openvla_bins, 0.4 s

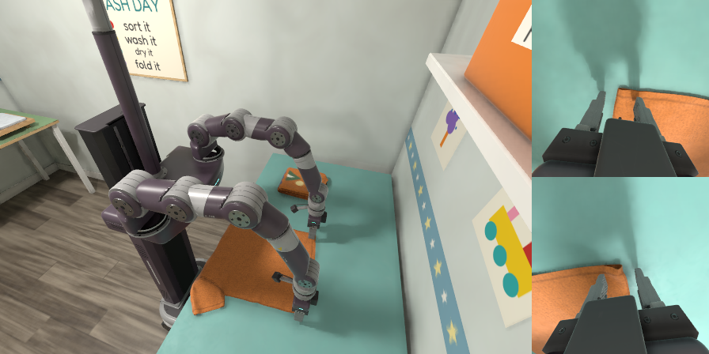R 113 437 815, 0 78 63, -26 60 -75, 51. L 204 234 1067, 2 78 62, -26 61 -75, 52. Base. Camera 1662, 0 -78 -63

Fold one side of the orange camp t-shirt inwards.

129 134 134 128 128 128 139 130 136 133 128 126 131 140 128 128 128
